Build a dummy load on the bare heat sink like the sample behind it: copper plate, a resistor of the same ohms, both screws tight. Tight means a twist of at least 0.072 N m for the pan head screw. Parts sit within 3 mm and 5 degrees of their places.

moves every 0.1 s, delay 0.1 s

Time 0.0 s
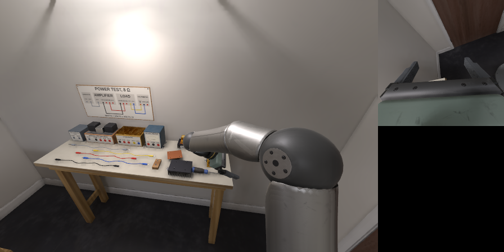C528 R551610363584555506483536408110e540537288

hold
B502500504
B509500514
B517500528
B526500542
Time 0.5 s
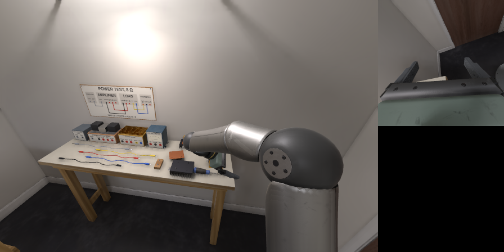C528 R551610363584555506483536408110e541537287

B533499553
B539496562
B543494569
B545493572
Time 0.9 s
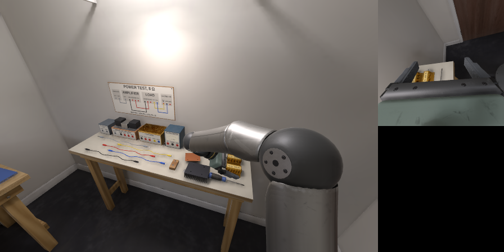C528 R551610363584555506483536408110e540537288

B544490573
B541488570
B538487565
B532486557
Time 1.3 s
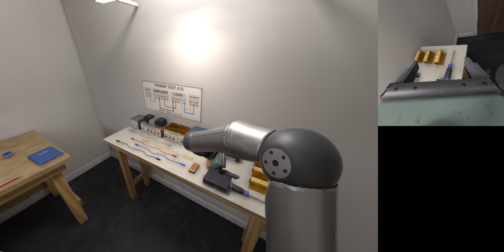C528 R551610363584554506483536408110e541537288

B526487547
B519491535
B511494521
B504497508
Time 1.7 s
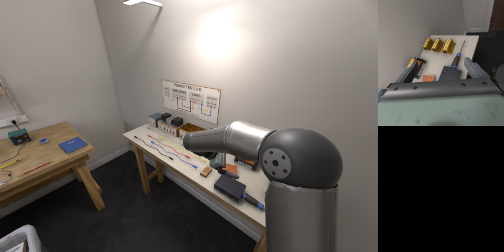C528 R551610363584555506483536408110e540537288

hold
hold
hold
hold
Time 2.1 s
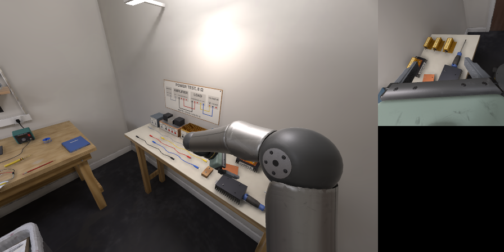C528 R551610363584555506483536408110e540537288

R500500501499499501500
R504498505496495503500
R508495511491490507500
R514491521484480513500
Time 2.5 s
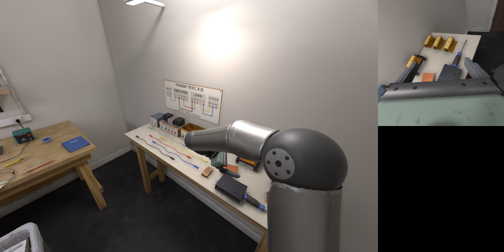C528 R552609364581558508487531406110e541536287

R519488529479471517500
R522486532479464517500
R521485533482461516500
R519486530486463514500
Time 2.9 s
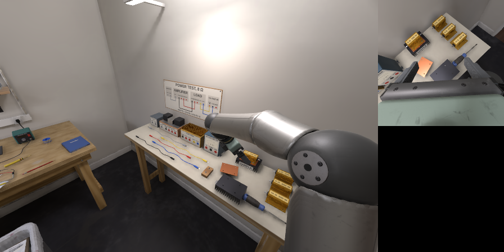C528 R562603379555581521534501406110e550534281

R517488527490466511500
R513490522494471508500
R510491517497477506500
R507494512498484504500
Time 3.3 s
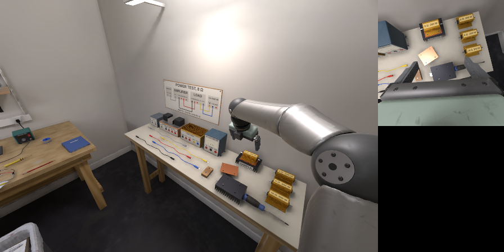C528 R567598388532590531571499429110e558535281

R505497507499490502500
R502498503500495501500
hold
R500500500
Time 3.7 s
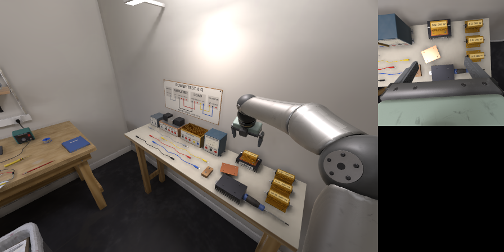C528 R569597390527591533577500437110e561536281

hold
R500501500
R499507503500499500500
R498515506500497500500
R497526512500495500500e510508512
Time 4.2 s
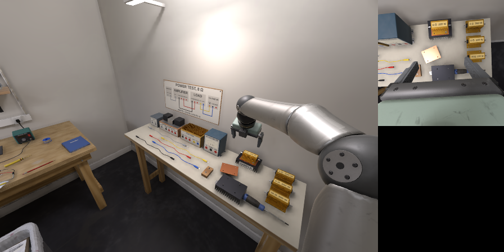C528 R568599391526591533578500438110e561536282

R496536516500494500500
R495543519500492500500
R494544519500492500500
R494544520500492500500
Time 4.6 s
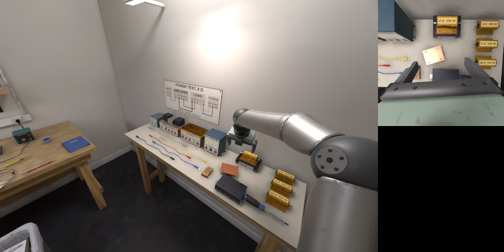C528 R566618399522591535585500447110e566543292

R495544520500492500500
R494544519501492500500
R495543518501492500500
R496540516500493500500
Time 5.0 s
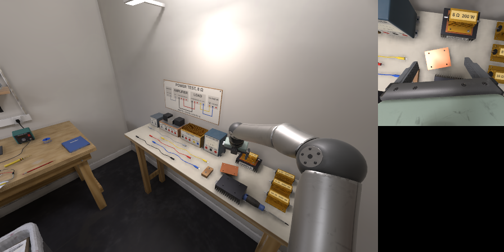C528 R564638408518591538591500458110e569552303

R497537513500494500500
R497531508501496500500
R498525504
R500516501
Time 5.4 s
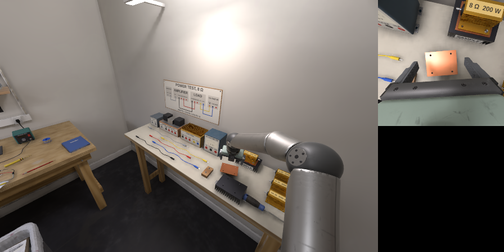C528 R562652412516590540593500463110e570558309

R500509500
R500504500
hold
hold
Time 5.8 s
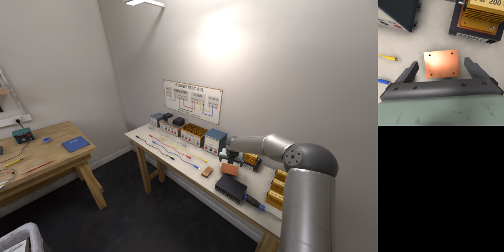C528 R562654412516590540593500463110e570559310

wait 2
R500506500
R500513500
R500520500
R500522500
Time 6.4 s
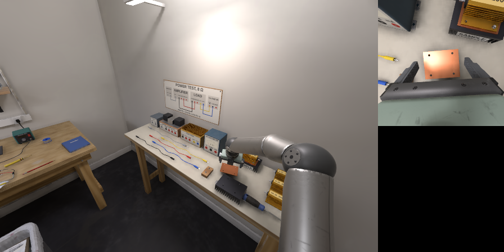C528 R563658412516590540593500463110e570561312

R499518500
R500511500
hold
R500502500
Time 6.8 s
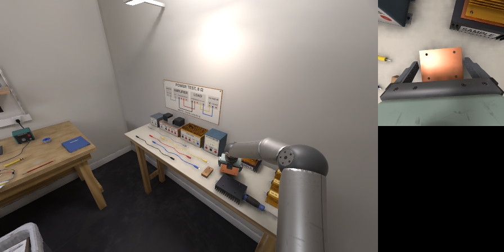C528 R563665412516590540593500463110e570563314

hold
R500500500
R500499500500500500494
hold
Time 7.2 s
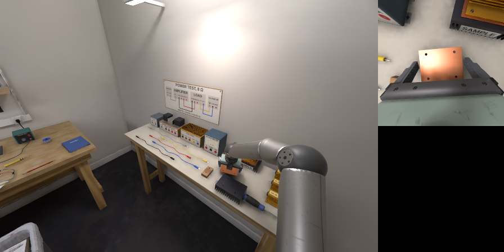C528 R562665412516590540593500463110e570563314

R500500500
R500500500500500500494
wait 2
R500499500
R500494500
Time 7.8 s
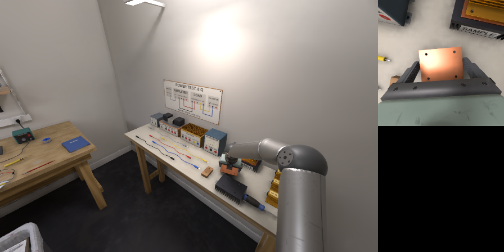C528 R562665412516590540593500463103e570563314

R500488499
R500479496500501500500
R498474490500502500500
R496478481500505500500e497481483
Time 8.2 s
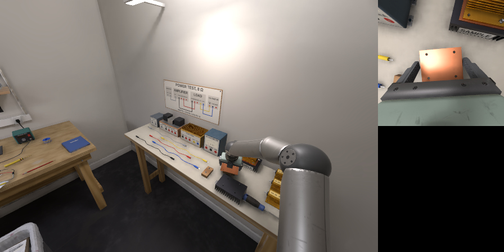C528 R562658411516590540593500462104e569559310

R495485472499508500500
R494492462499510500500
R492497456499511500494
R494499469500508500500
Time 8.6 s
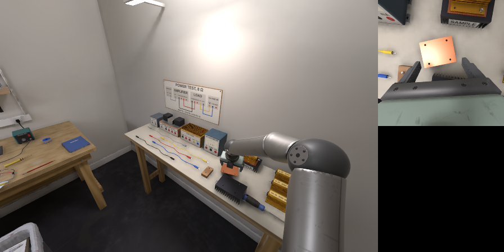C528 R560652397521591537587500451097e564548300

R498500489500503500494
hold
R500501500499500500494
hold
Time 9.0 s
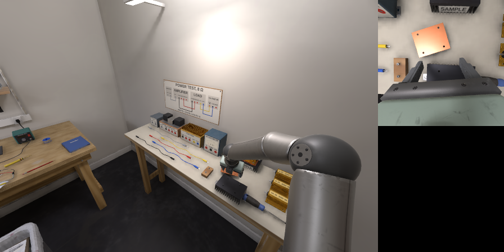C528 R559652391523590536585500447080e563546299

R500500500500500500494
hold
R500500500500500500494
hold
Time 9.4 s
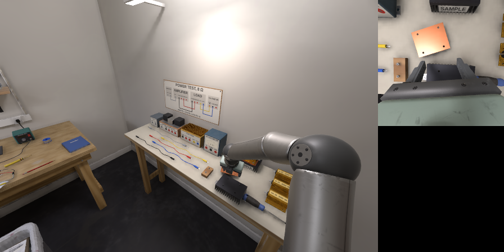C528 R559652391523591536585500447074e563546299

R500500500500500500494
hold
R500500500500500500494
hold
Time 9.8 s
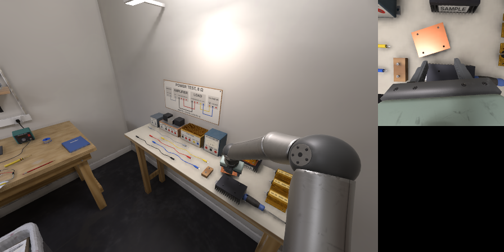C528 R559652391523591536585500447062e563546299

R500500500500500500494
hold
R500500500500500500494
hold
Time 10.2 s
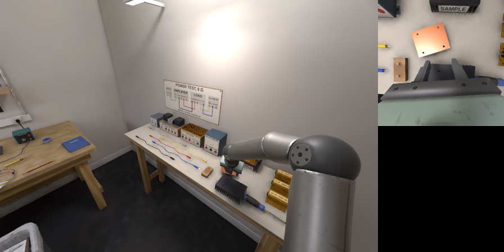C528 R559652391523591536585500447044e563546299

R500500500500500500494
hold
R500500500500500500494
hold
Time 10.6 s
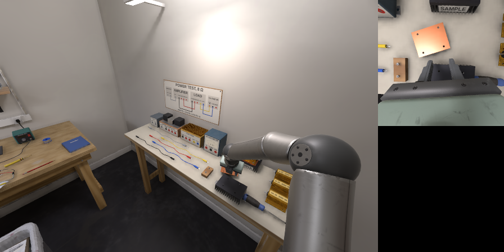C528 R559652391523591536585500447032e563546299

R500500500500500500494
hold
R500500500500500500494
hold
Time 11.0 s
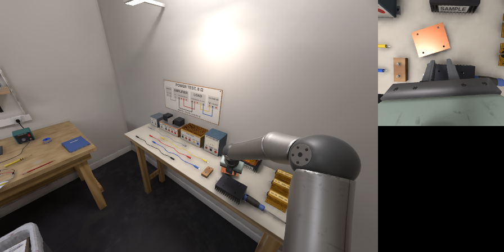C528 R559652391523591536585500447020e563546299

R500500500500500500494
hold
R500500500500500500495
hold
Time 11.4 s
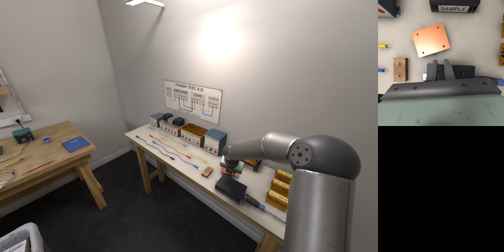C528 R559652391523591536585500447008e563546299

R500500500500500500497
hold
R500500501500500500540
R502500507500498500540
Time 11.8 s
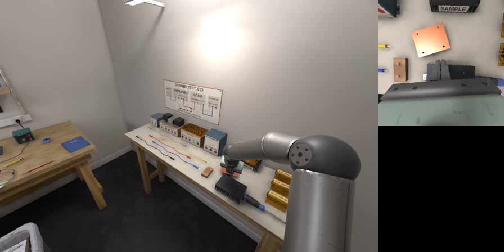C528 R559652391523591536585500447000e563547299

R503501516500495500540
R506502530500491500540
R508502541500488500540
R509504538500488500531
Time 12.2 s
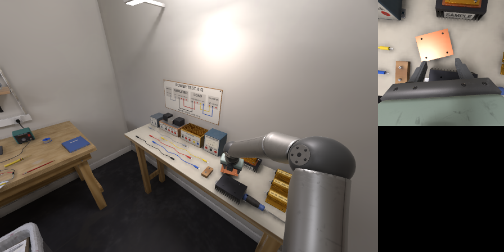C528 R560653399520591537589500454079e566551303

R506506529501491500500
R503504516501495500500
hold
hold
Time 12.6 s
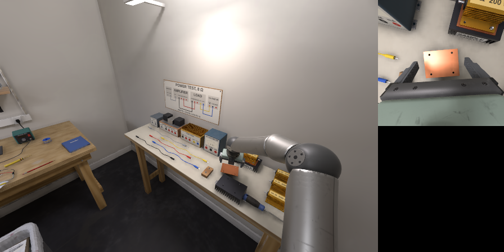C528 R563655411515591540594500466110e572560310

hold
R500506500
R500513500
R499520501
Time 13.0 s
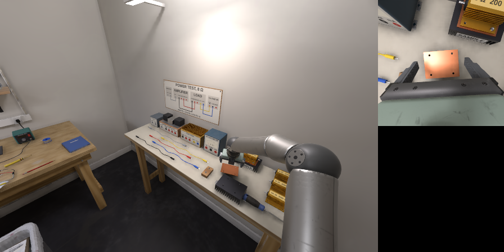C528 R563656412515591540594500466110e572560311

R499522500
R500517500
R500510500
hold
